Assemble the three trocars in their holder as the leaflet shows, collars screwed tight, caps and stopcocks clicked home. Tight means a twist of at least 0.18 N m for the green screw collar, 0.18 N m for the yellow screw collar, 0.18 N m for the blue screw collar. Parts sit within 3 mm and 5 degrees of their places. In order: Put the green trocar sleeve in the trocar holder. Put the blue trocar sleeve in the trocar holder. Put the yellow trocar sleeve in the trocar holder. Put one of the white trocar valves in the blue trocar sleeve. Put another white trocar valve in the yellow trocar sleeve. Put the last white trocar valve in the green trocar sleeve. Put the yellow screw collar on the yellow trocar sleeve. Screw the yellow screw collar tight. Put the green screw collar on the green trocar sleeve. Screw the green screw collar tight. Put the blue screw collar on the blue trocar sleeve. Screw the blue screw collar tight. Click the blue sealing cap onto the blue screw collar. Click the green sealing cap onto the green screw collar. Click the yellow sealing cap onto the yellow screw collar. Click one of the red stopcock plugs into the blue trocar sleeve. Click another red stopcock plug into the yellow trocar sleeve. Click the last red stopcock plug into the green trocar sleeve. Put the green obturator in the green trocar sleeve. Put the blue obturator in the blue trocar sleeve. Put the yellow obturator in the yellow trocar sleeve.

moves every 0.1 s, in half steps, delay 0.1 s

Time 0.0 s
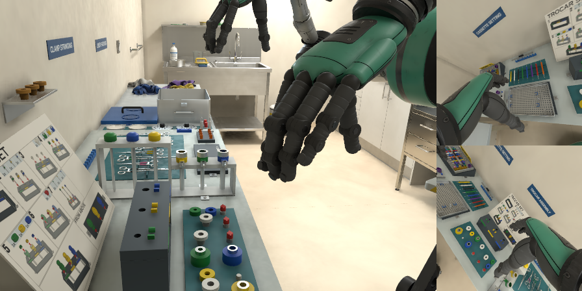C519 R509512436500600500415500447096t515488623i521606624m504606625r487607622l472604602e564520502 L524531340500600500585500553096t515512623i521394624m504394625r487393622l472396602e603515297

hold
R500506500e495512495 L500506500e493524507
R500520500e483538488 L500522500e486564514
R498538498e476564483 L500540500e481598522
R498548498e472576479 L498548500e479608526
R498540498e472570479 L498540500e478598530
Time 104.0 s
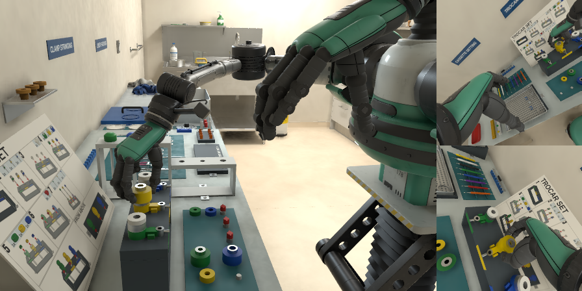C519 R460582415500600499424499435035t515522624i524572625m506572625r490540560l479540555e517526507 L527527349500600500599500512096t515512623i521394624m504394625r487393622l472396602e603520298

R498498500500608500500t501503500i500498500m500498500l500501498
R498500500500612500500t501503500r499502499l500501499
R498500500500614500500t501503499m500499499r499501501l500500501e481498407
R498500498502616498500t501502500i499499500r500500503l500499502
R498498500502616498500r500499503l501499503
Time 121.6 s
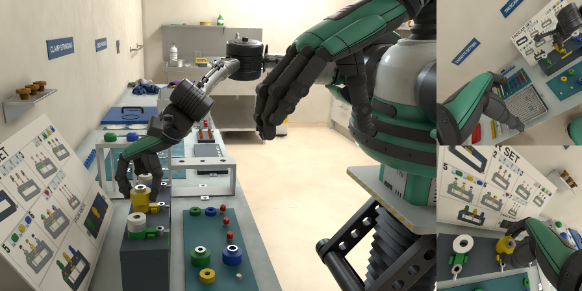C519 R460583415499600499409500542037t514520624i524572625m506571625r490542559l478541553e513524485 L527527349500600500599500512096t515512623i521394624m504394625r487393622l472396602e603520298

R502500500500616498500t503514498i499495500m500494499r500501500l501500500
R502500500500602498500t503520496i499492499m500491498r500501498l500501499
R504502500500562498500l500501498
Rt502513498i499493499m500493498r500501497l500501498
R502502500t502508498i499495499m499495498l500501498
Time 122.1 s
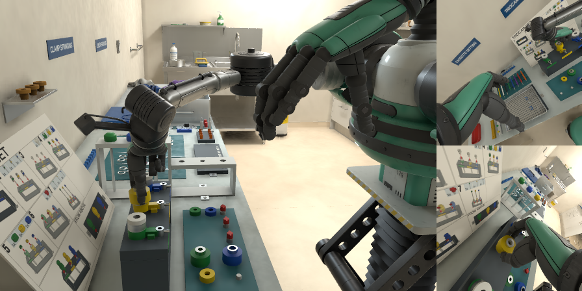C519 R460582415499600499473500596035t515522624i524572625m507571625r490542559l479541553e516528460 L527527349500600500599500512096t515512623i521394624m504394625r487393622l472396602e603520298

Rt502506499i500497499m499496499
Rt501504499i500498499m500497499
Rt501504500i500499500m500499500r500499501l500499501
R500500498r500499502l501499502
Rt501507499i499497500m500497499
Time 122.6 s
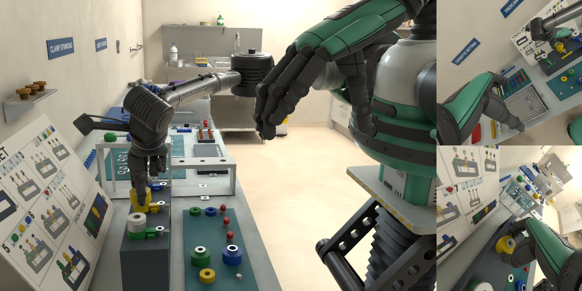C519 R460583415499600499474500597036t516521624i524573625m506571625r490543557l478542552e516528459 L527527349500600500599500512096t515512623i521394624m504394625r487393622l472396602e603520298

hold
Rt500504499m500497499
Rt500503499i500498499
Ri500498500m500498500r500500501
Rt500502500i500499500m500499500
R500500498500496500500t500501500i500500501m500501500r500500499
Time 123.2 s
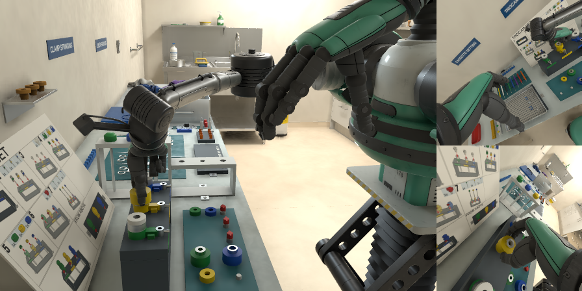C519 R460583415499600499474500597037t515521624i523573625m506572625r490542559l479541553e516528459 L527527349500600500599500512096t515512623i521394624m504394625r487393622l472396602e603520298

R500500498500486500500t500499500i500501500r500500499
R500500500500472500500t501498500i500502500m500502500
R498500502500442500500t501497500i500503500m500502500e485484561
R500500502500408500500t500496500i500504500m500504500
R502498502500386500500t500496500i500504500m500505500r500499503l500499502
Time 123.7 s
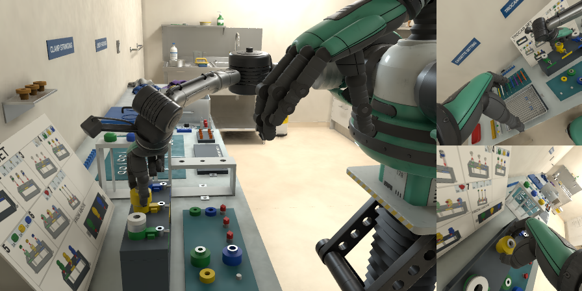C519 R460583414499600499454500589041t516519624i523575626m506574625r490542559l479541553e514527465 L527527349500600500599500512096t515512623i521394624m504394625r487393622l472396602e603520298

R504500502500380500500r500499505l500499504e496480620
R502498502500378500500l500499504
R502500500500378500500t500499500r500499504l500499504e513490610
R500498500498382500500r500500502
R500498502498384500500r500500502e519502579
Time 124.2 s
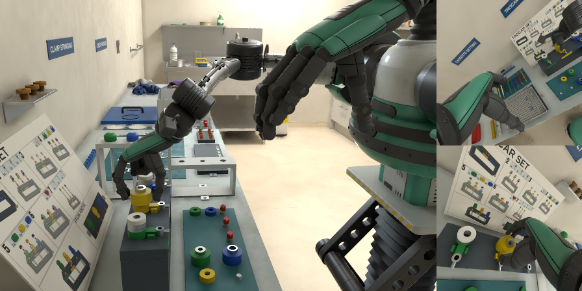C519 R460583415500600500400500505049t515515624i524579626m506579626r491541564l479539558e514523494 L527527349500600500599500512096t515512623i521394624m504394625r487393622l472396602e603520298

R500500502498392500500e517498558
R498498502498402500500
R496498500498412500500
R496498500498414500500
R498500502498414500500
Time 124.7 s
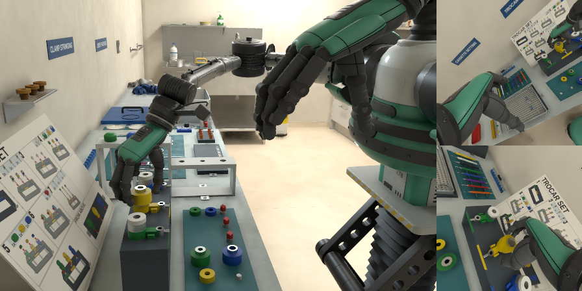C519 R461583415500600500435500424050t515515624i524579626m506579626r491541566l478539559e517524507 L527527349500600500599500512096t515512623i521394624m504394625r487393622l472396602e603520298

R498498500500412500500
R498500500500402500500e486552436
R498500500500396500500
R502502500498426500500
R502498498500466500500
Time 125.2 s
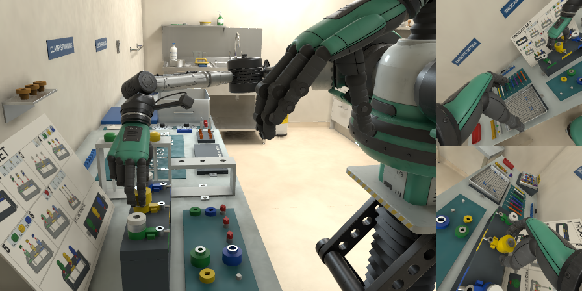C519 R460583415500600500510500401050t515515624i524579626m506579626r491541566l478539559e515535495 L527526349500600500599500512096t515512623i521394624m504394625r487393622l472396602e603520298

hold
hold
R500500502
hold
hold
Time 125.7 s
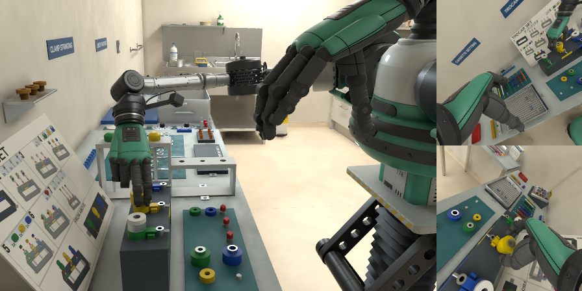C519 R460583415500600500525500403050t515515624i524579626m506579626r491541566l478539559e514535491 L527527349500600500599500512096t515512623i521394624m504394625r487393622l472396602e603520298

R498500500
hold
hold
hold
Rt500505500i500495500m500495500
R500500500500502500500t500511500i500489500m500489500
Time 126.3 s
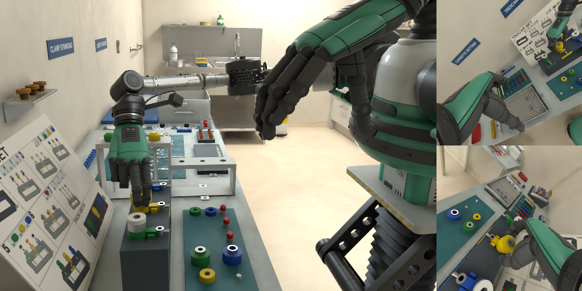C519 R460583415500600500525500403049t515515624i524579626m506579626r491541566l478539559e514535491 L527527349500600500599500512096t515512623i521394624m504394625r487393622l472396602e603520298

Rt500513498i500494499m500494498
R500500502500506500500t499500500i500498500m500499500
R502500502500518500500t501513497i499491498m500492498
R502498500500536500500t503532489i498480495m500481494r499500497l500501498
R500500502500564500500t506549476i497472490m499474488l501500497
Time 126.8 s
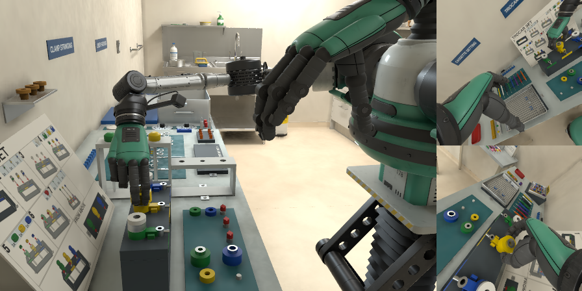C519 R460583415500600500516500401035t515522624i524572625m506572625r490541565l478539559e514535493 L527527349500600500599500512096t515512623i521394624m504394625r487393622l472396602e603520298

R500500502500590500500t507550475i497472490m499474488l501501497
R502498502500598502500i496471490m499474488r500500497l501501498e514464564
R502498500498596502500t507546478i496473491m500476490l501501498
R500498500498594500500t506541483i497477493m499479492r500500497l500500498e506474521
R500498500500596500500t505534488i498480495m499482494r500501497l500500498
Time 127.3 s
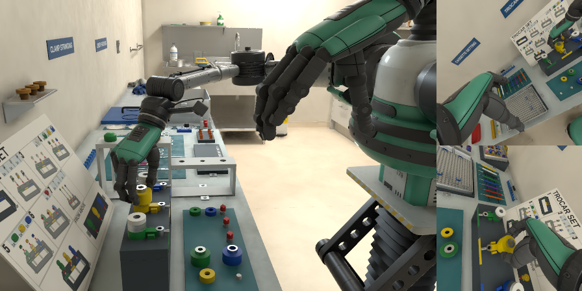C519 R460583415500600499444500417033t514523624i523571625m507571625r490541561l479540555e517530507 L527527349500600500599500512096t515512623i521394624m504394625r487393622l472396602e603520298

R500500498500600500500t504526492i498485496m499486495l500500498
R500500498500604502500t503518495i498489497m500490497r500501497l500501498
R498498498500606500500t502511498i499492498m500493498l500501498
R498498498502606500500r500501498l500501498e481496421
R498500498502608500500t503519496i499489498m500491497
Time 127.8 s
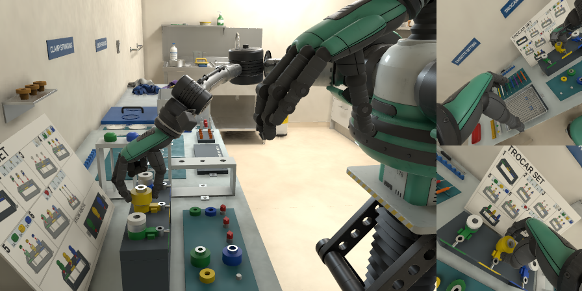C519 R460583415500600498400500491035t515521624i524571625m506571625r490542557l478541552e515528500 L527527349500600500599500512096t515512623i521394624m504394625r487393622l472396602e603520298

R498498500502608500500t505530491i498485496m499486495e488500400
R500498500500598500500t509539486i498482495m499482493r500501500
R500498500502580500500i497484495
R502498502502556500500t515537487m499480493
Rt518533489i497486496m498482493
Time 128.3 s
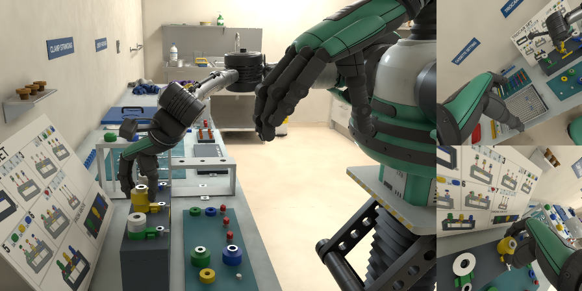C519 R459583414499600499424500565032t505523623i525567625m507572626r490543556l478542551e513529479 L526527349500600500599500512096t515512623i521394624m504394625r487393622l472396602e603520298

R503498504500510500500t520528492i497489497m498484494
Rt520523494i497492498m498486495r500500499
Rt518518497i497494499m498488497
Rt507509499i498497499m499494498
Rt496501500i500499500m501500500r500500501
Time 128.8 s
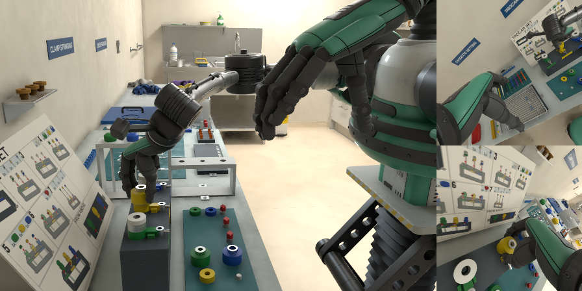C519 R460583415499600499429500570034t511522624i525568626m506572626r490543556l478542551e513530475 L527527349500600500599500512096t515512623i521394624m504394625r487393622l472396602e603520298

Rt495500499i500500499m501501500
Rt497500499i500501500m501502500
R502500500t499499499i500502500m500502500
Rt499498500i500502500m500503500
Rt503492500i499509499m500507499r500498502l500499503
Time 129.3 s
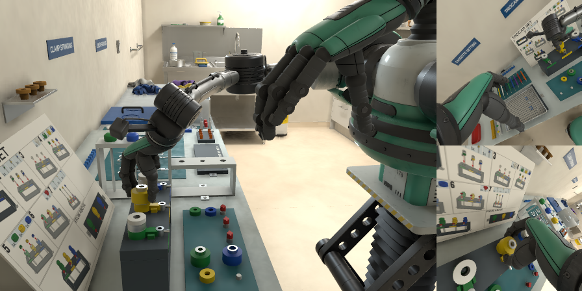C519 R460583415499600499429500571038t507520623i525571625m507575626r490543557l478542551e513530475 L527527349500600500599500512096t515512623i521394624m504394625r487393622l472396602e603520298

Rt505491501i499513500m500509500r500498504
Rt507493500i499510500m500506499r500499503l501498506
Rt505497501m499502500r500500502
Ri499500500r500499505l500500503
Rt502500500l500500502
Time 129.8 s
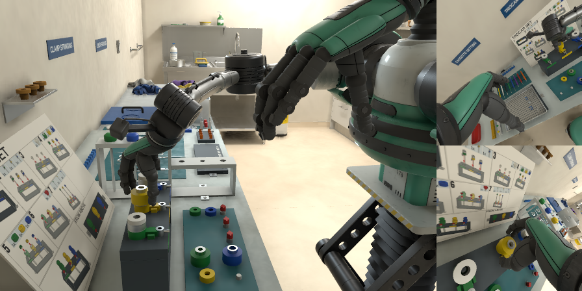C519 R460583415499600499429500571057t513511624i524583625m506583625r490541561l479539557e513530475 L527527349500600500599500512096t515512623i521394624m504394625r487393622l472396602e603520298

R500492500r500500504l500500502
R500476500r500500502
R500464500
R500460500
R512466499500496500500e499478508
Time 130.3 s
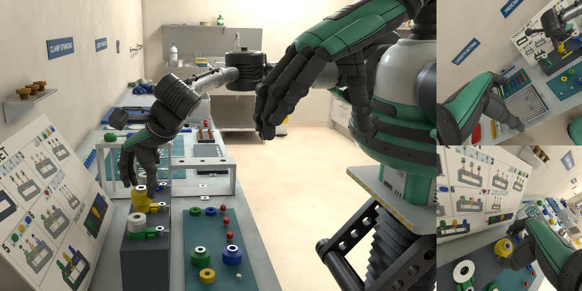C519 R460578415499600499429500571057t515511624i523582625m506583626r490540566l478539559e513528475 L527527349500600500599500512096t515512623i521394624m504394625r487393622l472396602e603520298

R534474500500488500500
R555484498500474500500
R567492498500456498500
R577496497500444498500
R589498497500438500500e504494565
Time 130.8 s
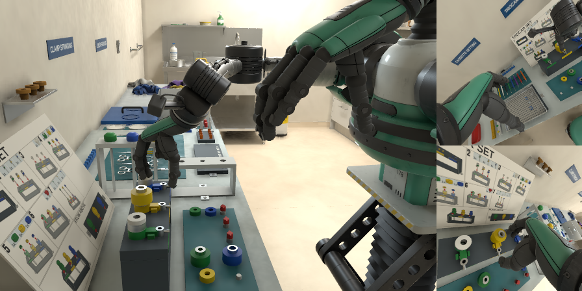C519 R471573414499600499415500553057t515511624i523582625m506583626r490540566l478539559e513525483 L527527349500600500599500512096t515512623i521394624m504394625r487393622l472396602e603520298

R591510495500438500500e507496561
R583526496500438498500e509504558
R563540495500438498500
R543552495500440498500
R525564497500440498500
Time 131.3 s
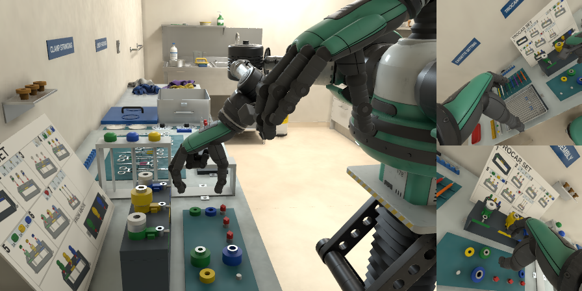C519 R491579413499600499400499501057t515511624i523582625m506583626r490540566l478539559e515526498 L527527349500600500599500512096t515512623i521394624m504394625r487393622l472396602e603520298

R508568497500440500500
R496576498500438500500e515524540
R488582497500438500500e514522534
R486578498498448500500e512522522
R486562498498466500500
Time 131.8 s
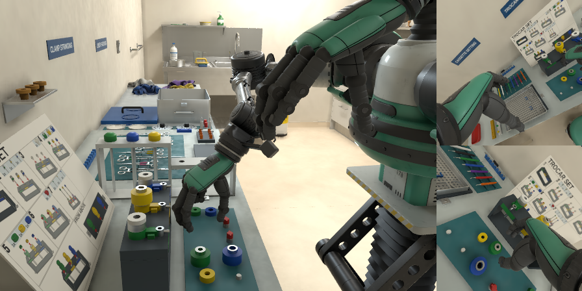C519 R492598412500600500414500450057t515511624i523582625m506583626r490540566l478539559e518532508 L527527349500600500599500512096t515512623i521394624m504394625r487393622l472396602e603520298

R490542499498484500500
hold
hold
R500498502500500500500
R500500502
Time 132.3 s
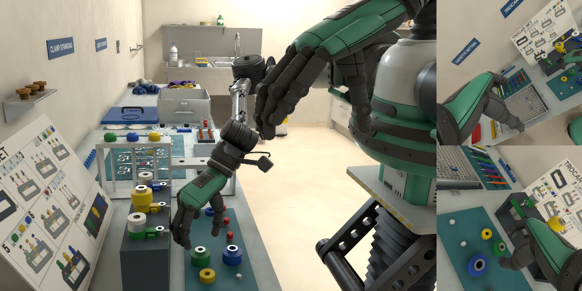C519 R490605412500600499420500440057t515511624i523582625m506583626r490540566l478539559e519535509 L527527349500600500599500512096t515512623i521394624m504394625r487393622l472396602e603520298

hold
R500512500
R500532498
R500548500
R500552500
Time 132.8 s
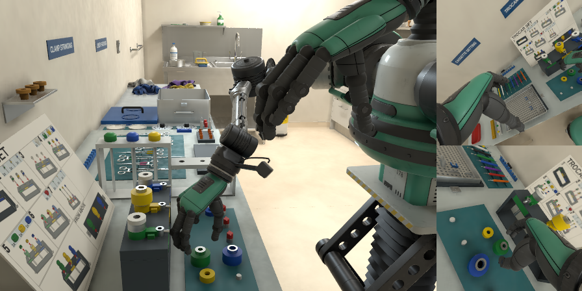C519 R490609412500600499420500440057t515511624i523582625m506583626r490540566l478539559e519537509 L527527349500600500599500512096t515512623i521394624m504394625r487393622l472396602e603520298

R502540500
R502520500
hold
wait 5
R502498500
hold
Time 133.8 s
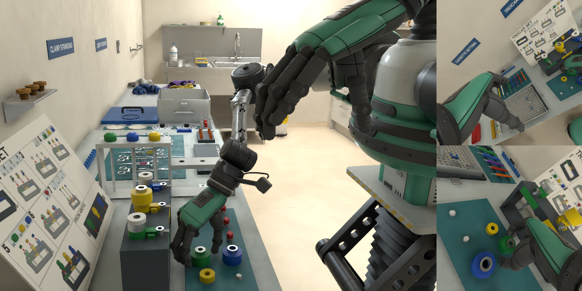C519 R490616412500600499420500440057t515511624i523582625m506583626r490540566l478539559e520541508 L527527349500600500599500512096t515512623i521394624m504394625r487393622l472396602e603520298

hold
hold
Rt500506500i500494500m500494499
Rt500512500i500489500m500488499
Rt500512500i500488500m500488500
Rt500504500i500498500m500499500
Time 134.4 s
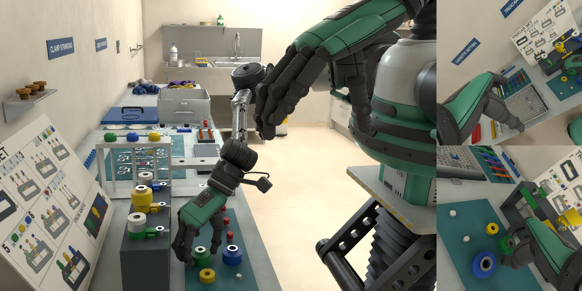C519 R491616412500600499420500440041t515518624i524574625m506574625r490540566l478539559e520541508 L527527349500600500599500512096t515512623i521394624m504394625r487393622l472396602e603520298

Rt502520495i499491498m500492497r500501498l501500499
Rt504539485i498482495m500482493r500500497l501500497
Rt506549476i497474491m499475489
Rt506546477i497474491r500500497
R500490500t506547476i497471490m499473489r500500497l500500498
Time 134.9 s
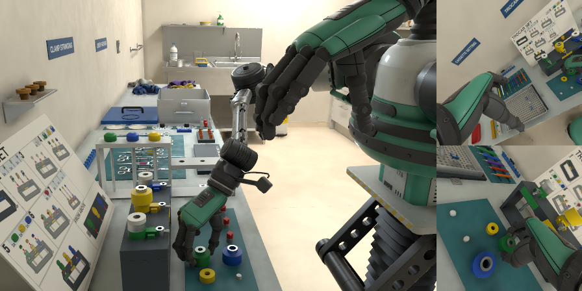C519 R491616412500600499420500440033t515525623i524572625m505572624r491540563l479540556e520541508 L527527349500600500599500512096t515512623i521394624m504394625r487393622l472396602e603520298

R500474500l500500498
R502450500498490504500t505544479i497473491m501475490r499500497l500501498e500468516
R508424499493474505500t504540482i496478493m502480492l500501498e505454529
R505402495487460507500t503533488i496482495m502485495r500501497l500501498e511444542
R491392487483450506500t502526492i496486497m501488496r500501497l500501498e512438538
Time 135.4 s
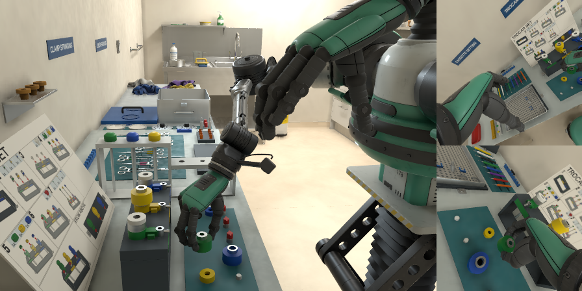C519 R492604411498600496427496431032t515524624i525571625m505570625r490540559l479541553e520536511 L527527349500600500599500512096t515512623i521394624m504394625r487393622l472396602e603520298

R467396476481446508500t501518496i497490498m501492498l500501498
R444410465483448508500t500511498i497493499m501495499r500501498l500501498
R430424459483452506500t500510498m501496499
R425436457483454506500t501517496i498490498m501493498r500502500e484522466
R425446457483454508500t502526492i498486496m500489496e481558453
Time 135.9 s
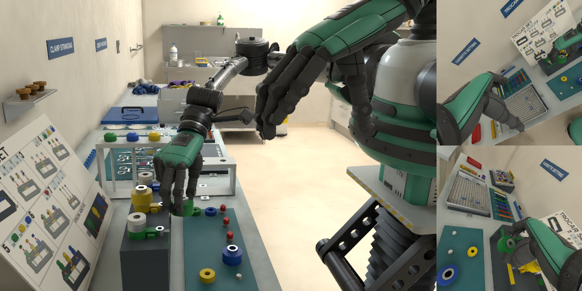C519 R480581403497598480464481409035t515522624i524572626m506571625r490542556l478542551e520523513 L527527349500600500599500512096t515512623i521394624m504394625r487393622l472396602e603520298

R428458461485458506500t504534488i497482495m500484494
R434462464487464507500t504537486i497480494m500483493
R453482474491474505500t504538485i497479494m500482493
R474508485494486503500t504537485m500483493
R491520495t504535487i496481494m500483494
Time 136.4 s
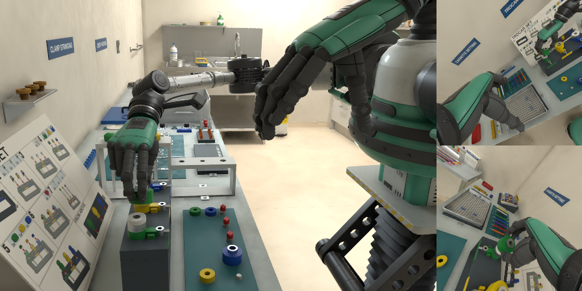C519 R464572394500595470494470405032t515523624i525571625m505571625r490543556l478542551e515535498 L526527349500600500599500512096t515512623i521394624m504394625r487393622l472396602e603520298

R498512500t504531489i496482495m501485495
Rt503528491i497484496m501487496r499500499
Rt503525492i497486496m501488496
Rt502522494i497487497m501490497
R498506500502498504500t502520495
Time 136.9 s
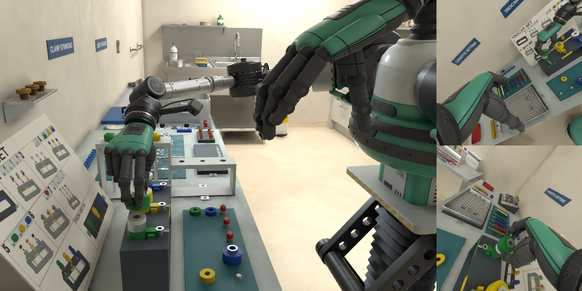C519 R464574394500595469494469405033t515523624i524571625m506571625r490543556l478542550e515537496 L527527349500600500599500512096t515512623i521394624m504394625r487393622l472396602e603520298

R496512500501496508500i498488497m501491497
R498516498501496508500
R500514500t503525493i497486496m500489496
R500510496t503530490i497484495m500487495
R499506492502500500500t504533488i497482495m500485495
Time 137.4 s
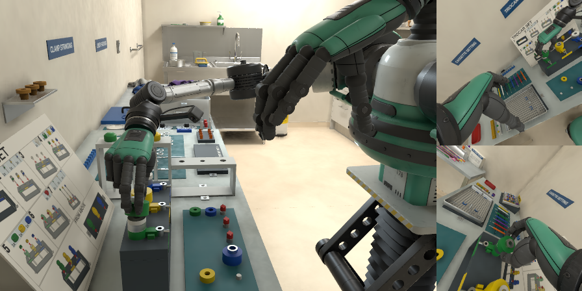C519 R463578394496595470498470405033t515522624i524571625m506570625r490543556l478542550e515538496 L527527349500600500599500512096t515512623i521394624m504394625r487393622l472396602e603520298

R499504488510500499500t504536486i497481494m500484494
R499504488522500499500t504537486i497480494
R499504492526500499500t504536486
R500504496526500499500t504534487i497481494
R500504500520502500500t504531489i497482495m501485495e495472477
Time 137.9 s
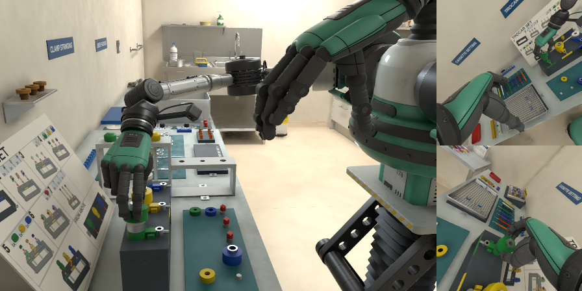C519 R463579392497599483498483401033t515523624i525571625m505571625r490543556l478542550e514534490 L527527349500600500599500512096t515512623i521394624m504394625r487393622l472396602e603520298

R500506502t503529490i497483495m501487495
R500506498506500501500t503527492i497484496m501488496
R501506494508500499500t503526492i497485496
R501504492514500500500t503525492m500489496
R501506494516500500500t502524493i497486497m500490497
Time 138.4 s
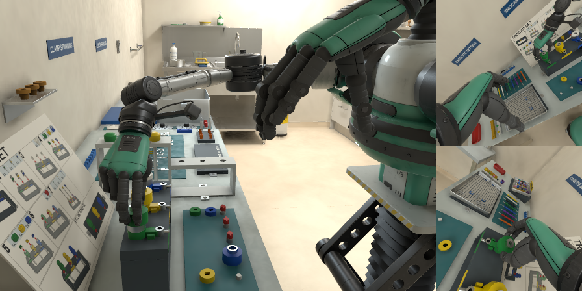C519 R463580392497600494497493400033t515523624i525571625m506571625r490543556l478542550e513531485 L527527349500600500599500512096t515512623i521394624m504394625r487393622l472396602e603520298

R498506496512500499500
R500502500t502527492i497484496m501488496
Rt503528491
hold
hold
